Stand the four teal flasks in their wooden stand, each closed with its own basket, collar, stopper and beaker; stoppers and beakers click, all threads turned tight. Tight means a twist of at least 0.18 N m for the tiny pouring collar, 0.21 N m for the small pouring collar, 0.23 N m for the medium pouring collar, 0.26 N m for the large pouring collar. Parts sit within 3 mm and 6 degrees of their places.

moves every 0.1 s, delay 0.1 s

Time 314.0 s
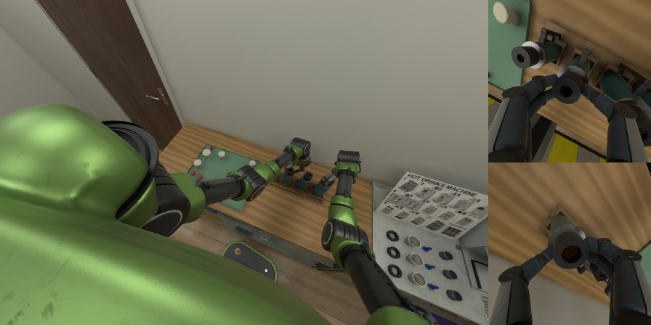C558 R617704345484598493409482462041t500471644i512529646m488529646e574639263 L570713366476597503596524489032t500524645i512475647m488476646e503635310 E531558

R499500497500539500500t500518495i500484496m500486497 L498500497500538500500t500486496i500513496m500511497
R499500497500555500500t500517495 L497500497500554500500
R499500497499565500500i500485496 L497500497500564500500
R499500497499569500500t500516496m500487497 L497500497500567500500t500484495i500515496m500512497
R499500497499570500500 L497500497499568500500t500482494i500516495m500514496
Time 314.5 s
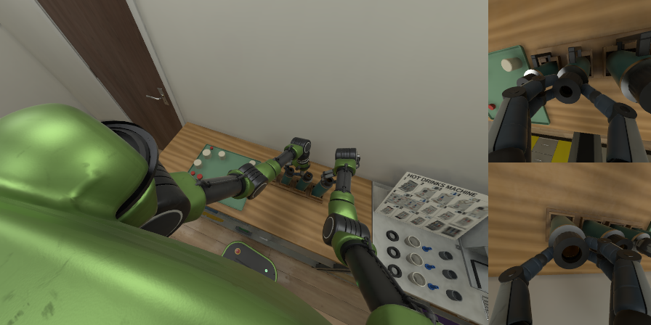C558 R617705345483598507409482537041t500471644i512529646m488530646e576635269 L570713366485597519562525425032t500525645i512475647m488476646e504633312 E531558

R499500497499570500500 L496500498499568501500t500480493i500518494m500516495
R498500497499570500500 L496500498500568501500
R498500498500570500500t500515496 L496500498500568501500m500515495
R498500498500570500500 L496500499500568500500
R498500499500570501500 L496500500500568501500
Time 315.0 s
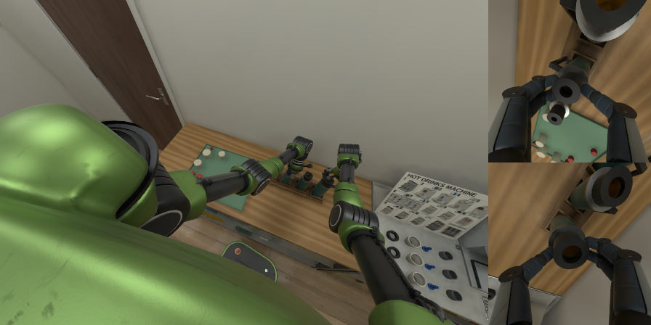C558 R617705345496598517477482596041t500471644i512529646m488530646e579629274 L569713366506597524477525406032t500525645i512476646m488476646e507630314 E531558

R498500499500570501500 L496500500500568501500
R498500500500570501500 L497500500500568501500
R498500500500570501500 L498500501500567500500
R498500501501570501500 L499500501500568500500
R498500501501570500500 L499500501501568500500
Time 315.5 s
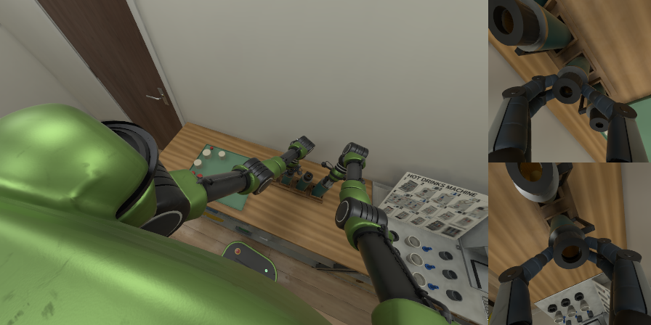C558 R616705345513599511572483567041t500471644i512529646m488529646e583625276 L569714366524597507408525470032t500525645i512476646m488476646e509629314 E531558

R499500501501571500500 L499500501501568500500
R499500501501571500500 L500500501501568500500
R500500501502571500500 L501500500501568500500
R500501502502570499500 L501500500501568500500
R501500502502569499500 L501500500501567499500
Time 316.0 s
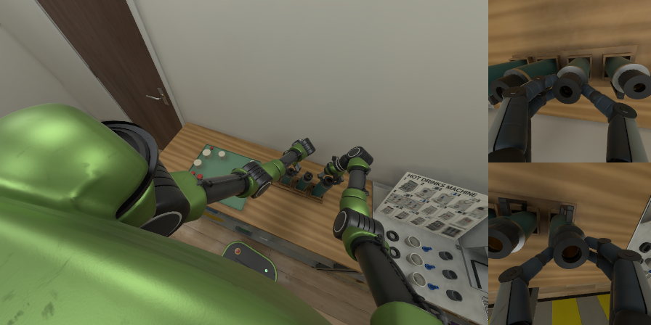C558 R616705345516598491590482461041t500471644i512529646m488529646e582634267 L569714366516597482433524570032t500525645i512476646m488476646e507632311 E531558

R501500501502561499500 L501500500501559499500
R501500501502549499500 L501500499501547499500
R501500501502530499500 L501500499501529499500
L500500498500514499500
R500500500501504499500 L500500499
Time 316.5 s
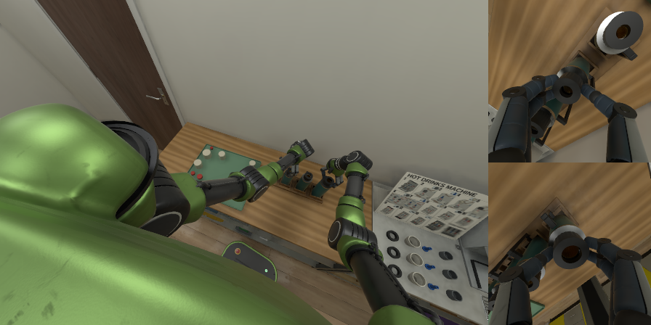C558 R616705346508599485549483414041t500471644i512529646m488529646e579638263 L569714367502597476487524596032t500525645i512476646m488476646e505634309 E531558

R500500499
hold
Rt500512497i500489498m500490498 Lt500485496i500514496m500512497
R499499499500499500500t500504499i500496499m500497499 L499499499500499500500t500495499i500505499m500504499
R499499499500497500500t500499500i500501500m500501500 L499499499500497500500t500501500i500499500m500499500
R499499499500493500500t500498500i500502500m500502500 L499499499500492500500t500502500i500498500m500498500
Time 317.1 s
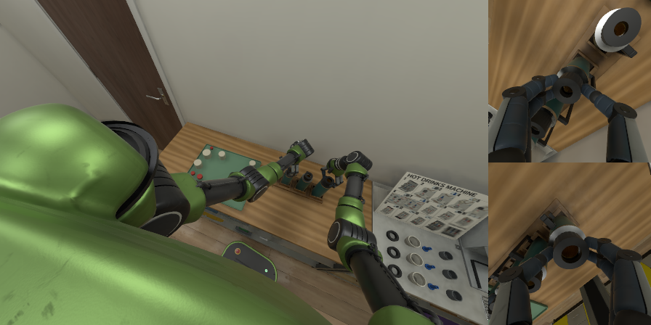C558 R616705346508599485548483414043t500470644i512530646m488530646e579638263 L569714367503597476488524596034t500526645i512475647m488475646e505635309 E531558

R499499499500485499500t500497500i500503500m500503500 L499499499500485500500t500503500i500497500m500497500
R499499499500466499500t500496500i500504500m500504500 L498499498500467500500t500503500i500497500m500497500
R498499498500448500500 L497499497500450500500i500497500
R498498498500435500500 L496498497500437500500
R498498497500431501500 L497498498500433500500
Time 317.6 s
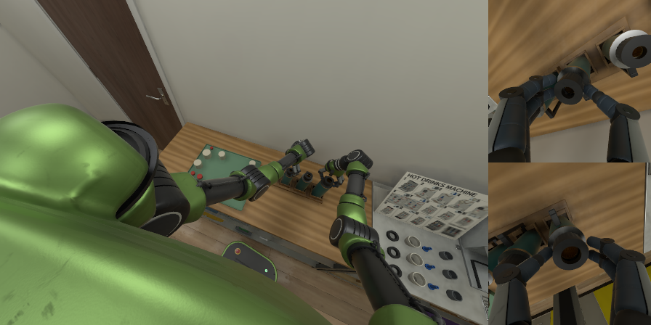C558 R616705345515598490580482443051t500466645i512534646m488534646e580636265 L569714366513597479448524582041t500530645i512471647m488472646e506634309 E531558

R498498497500429500500t500499500 L497498498500432500500i500499500m500499500
R498498497499429501500t500499501 L497499497500432500500
R498498497499429500500t500498501 L497499496500432500500
R499498498499429500500t500499501 L498498497500432500500t500501500m500499500
R499499497500429500500 L499498497499432500500
